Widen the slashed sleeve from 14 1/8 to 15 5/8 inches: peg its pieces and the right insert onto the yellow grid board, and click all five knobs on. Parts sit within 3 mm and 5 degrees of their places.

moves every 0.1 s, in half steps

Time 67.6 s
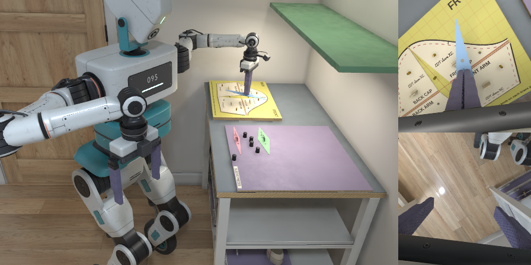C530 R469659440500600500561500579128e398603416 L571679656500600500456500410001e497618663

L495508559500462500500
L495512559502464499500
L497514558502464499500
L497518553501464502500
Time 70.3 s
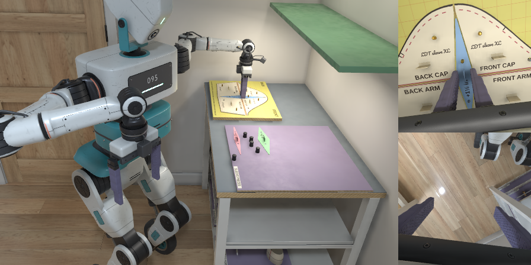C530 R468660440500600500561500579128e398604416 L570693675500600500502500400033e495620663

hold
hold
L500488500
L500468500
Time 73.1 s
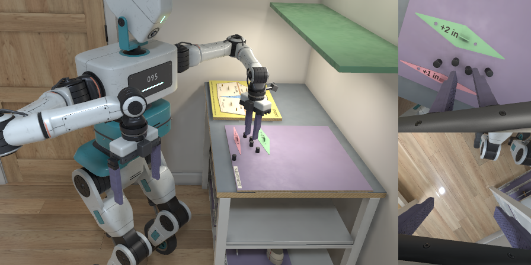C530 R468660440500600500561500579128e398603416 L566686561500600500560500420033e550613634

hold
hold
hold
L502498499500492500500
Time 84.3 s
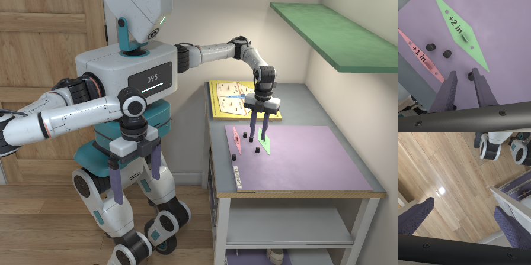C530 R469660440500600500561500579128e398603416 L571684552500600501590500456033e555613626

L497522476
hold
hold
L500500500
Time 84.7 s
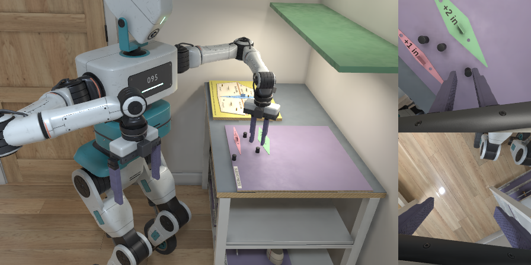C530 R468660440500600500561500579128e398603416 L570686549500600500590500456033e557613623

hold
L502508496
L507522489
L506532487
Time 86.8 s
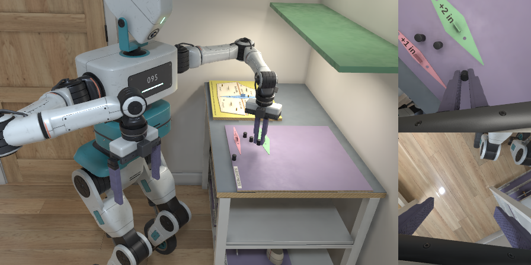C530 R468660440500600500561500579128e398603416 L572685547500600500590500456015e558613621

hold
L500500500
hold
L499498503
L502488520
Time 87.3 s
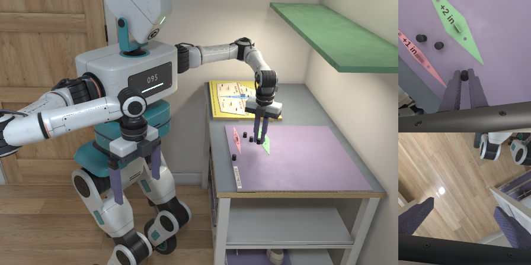C530 R468660440500600500561500579128e398603416 L571684548500600500590500456015e558613621

L506478541
L510478571
L512482595
L514488606
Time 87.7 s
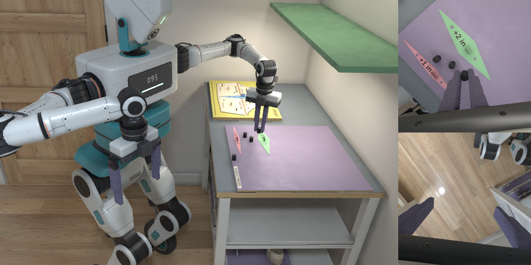C530 R468660440500600500561500579128e398603416 L574680565500600500590499456015e550613634

L514494610
L514498610
L514500610
L516502609
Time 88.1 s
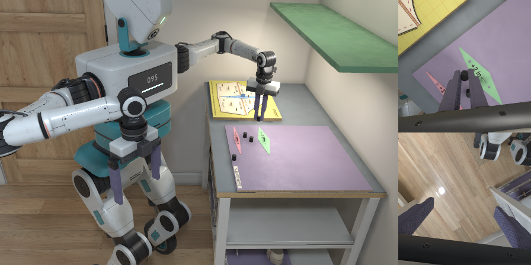C530 R468660440500600500561500579128e398603416 L576679586500600500590500456015e534614649

Re500500500 L516500609e436514541
L515500607
L515500607
L514500610
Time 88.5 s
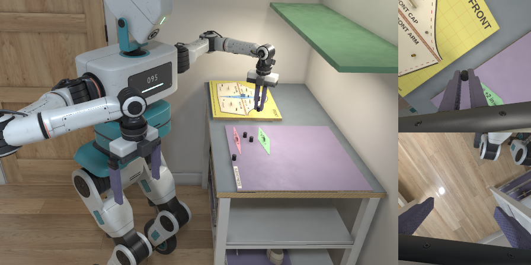C530 R468660440500600500561500579128e398603416 L580679613500600500590500456015e521617657

L514500610e455508518
L516502609e466506513
L515502607e473504509
L515500607e481502507
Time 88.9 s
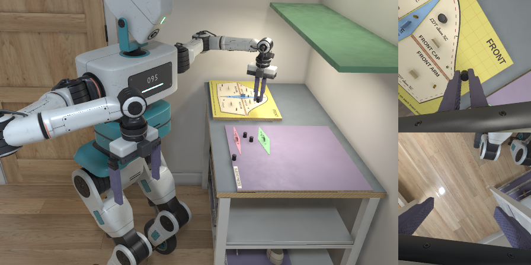C530 R468660440500600500561500579128e398603416 L583679635500600500590500456015e512618660

L515498607e490500503
L514500610e492498502
L516500609e502500499
L516504609
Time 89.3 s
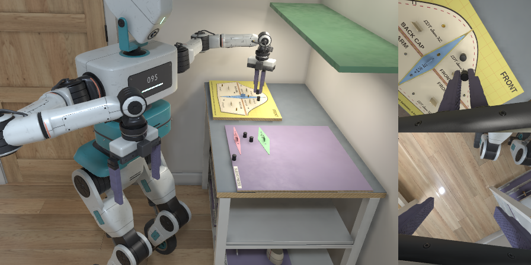C530 R468659440500600500561500579128e398603416 L586679662500600499590500456015e511618660

L517508606
L517516602
L516524593502500499500
L512530567
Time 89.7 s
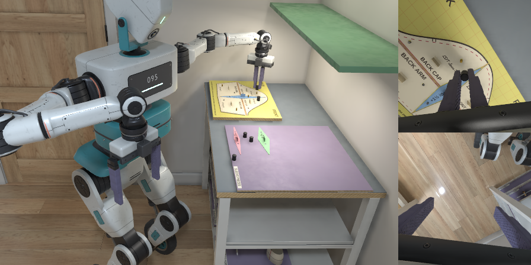C530 R468660440500600500561500579128e398603416 L589684683500600499590500456015e518616658

L507528540
L506516518
L503506505
hold
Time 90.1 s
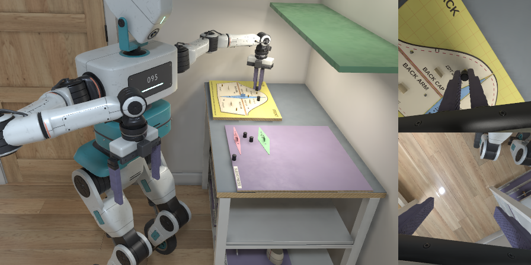C530 R468660440500600500561500579128e398603416 L590687687500600500590500456015e521616657

hold
hold
hold
L501500497
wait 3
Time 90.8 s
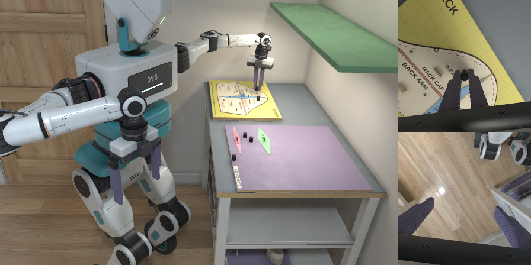C530 R468660440500600500561500579128e398603416 L590687686500600500590500456015e521616657

L501512502
L501522502
L503524501
L500524500e502510499
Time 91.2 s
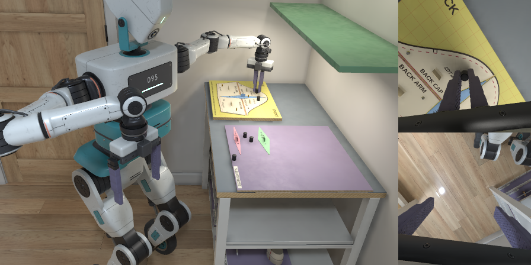C530 R469660440500600500561500579128e398603416 L590691687500600500590500456015e522617656

L500524500e502514499
L500526500e502508499
L500528500
L498524501
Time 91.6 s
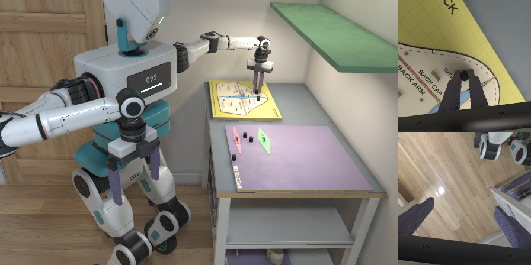C530 R468660439501600501561499579128e398603416 L590691687501600500590499456015e522618656

L498512501
L500498500
L500494500
hold
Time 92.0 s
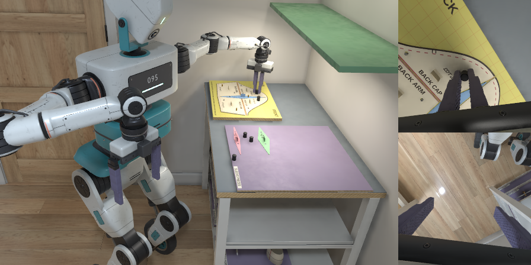C530 R469660440500600500561500579128e398603416 L590691687500600500590500456015e521618657

hold
L500494500500500500518
hold
hold
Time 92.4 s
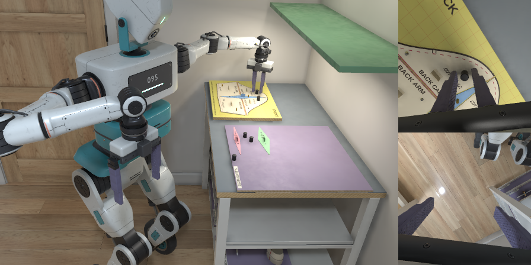C530 R468659440500600500561500579128e398603416 L590691687500600500590500456033e521618657

hold
L500498500
L500480500
L499460494
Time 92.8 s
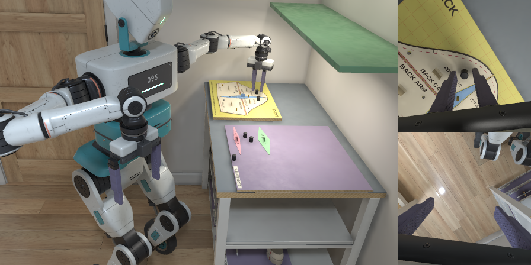C530 R469660440500600500561500579128e398603416 L590687686500600500590500456033e521617657

L492454463
L484460430500498500500
L479472410500496500500e459506517
L479486398e463510513
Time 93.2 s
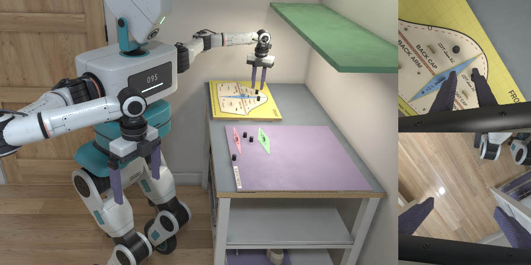C530 R468660440500600500561500579128e398603416 L587680671501600501591499458033e513617660

L478494392498498501500e475510508
L475498392
L478500392498496501500
L478502392
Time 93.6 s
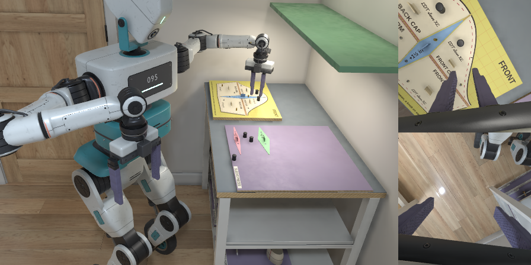C530 R468660440500600500561500579128e398603416 L582679648501600501591500460033e508618661

L478502389497498502500e508504498
L478502389497498502500e516506495
L479500391498496501500e524502493
L478500392e532494490
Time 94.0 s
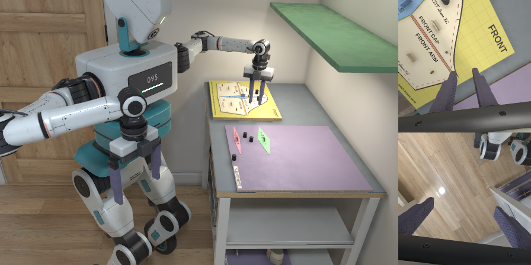C530 R468660440500600500561500579128e398603416 L577679624501600501592500462033e511618660

L478502392498498501500e537496487
L479502394e544498483
L479500394498498501500e552494478
L479500394498496501500
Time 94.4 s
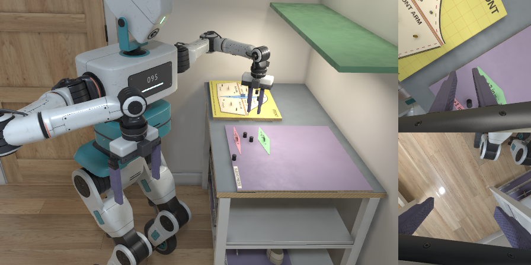C530 R468660440500600500561500579128e398603416 L573679600500600501593500463033e521617657

L479504394
L478508397498498501500
L479516398498496501500
L480524407
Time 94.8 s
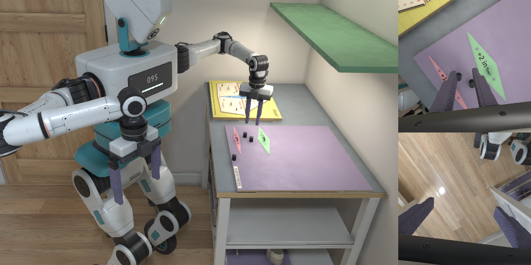C530 R468660440500600500561500579128e398603416 L569681580500600501594500465033e536614647

L486528434
L492528463
L498518485
hold
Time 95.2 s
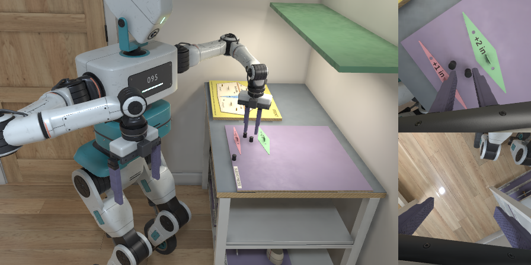C530 R469660440500600500561500579128e398603416 L567687570500600500594500465033e543614641

hold
hold
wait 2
L500498500
L501498502
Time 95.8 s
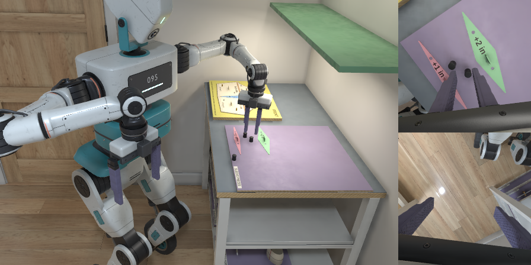C530 R468660440500600500561500579128e398603416 L567687570500600500594500465033e543614641

hold
hold
hold
L501516490
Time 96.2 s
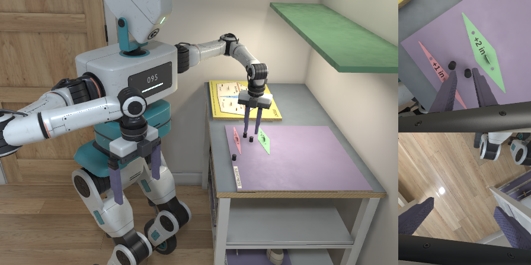C530 R468660440500600500561500579128e398603416 L567687570500600500594500466033e543614642

L504530484
L506534487
L501530495
L499520498
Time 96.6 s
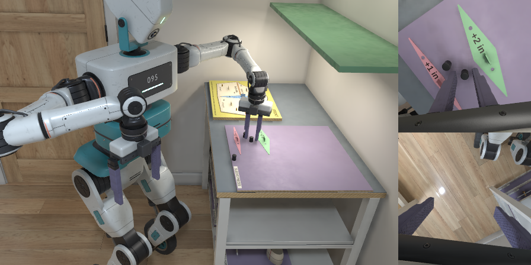C530 R468660440500600500561500579128e398603416 L567694568500600500594500465033e545615639

L500512500
hold
hold
L500498500500498500467
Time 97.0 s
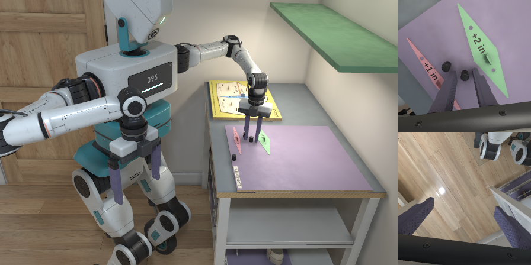C530 R468660440500600500561500579128e398603416 L567695568500600500594500466033e546615639

hold
L500500500
hold
hold
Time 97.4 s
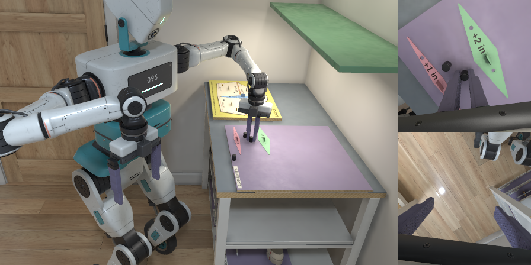C530 R468660440500600500561500579128e398603416 L567694568500600500594500466015e546615639

hold
L500496500
L500478500
L500460500
L498456501
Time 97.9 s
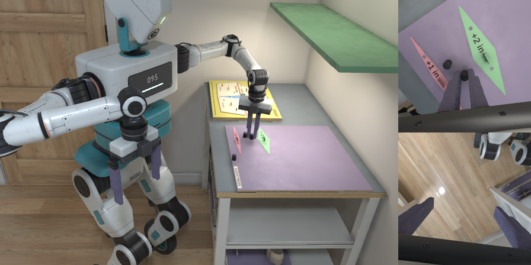C530 R468660440500600500561500579128e398603416 L568691568500600500594500466015e545615639

L500460500
L500476500
hold
hold
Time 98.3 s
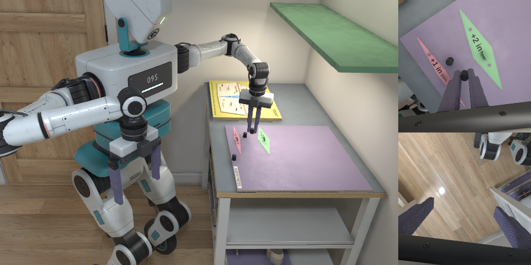C530 R468660440500600500561500579128e398603416 L567684568500600500594500466015e545614640

hold
hold
hold
L500502500
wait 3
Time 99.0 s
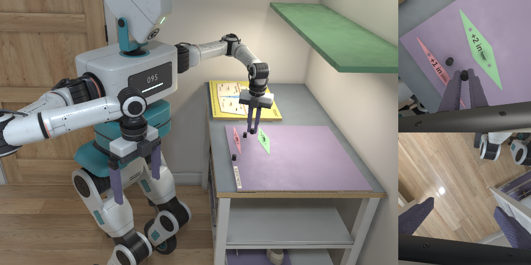C530 R468660440500600500561500579128e398603416 L567685568500600500594500466015e545614640

L500488516500504500500
L502478538500508500500
L507476566500512500500
L510482587500516500500
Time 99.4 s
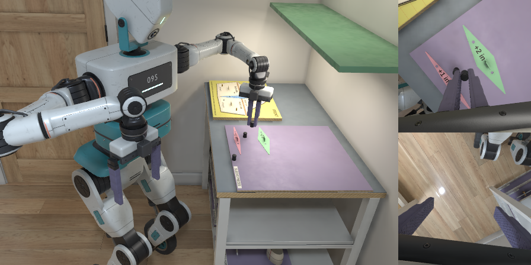C530 R468660440500600500561500579128e398603416 L568681576500600500592500461015e539614645

Re500498500 L508488600500516500500e426514556
L509494602500516500500
L509498602500516500500
L509500604502516499500
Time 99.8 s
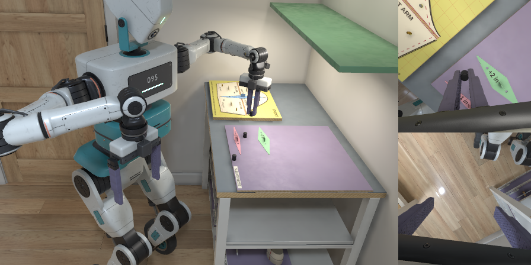C530 R468660440500600500561500579128e398603416 L570679601500600499586500449015e522617656

L510500603502518499500
L510500603503518501500e444512519
Re502504499 L510500603503518501500
L509502602502516499500
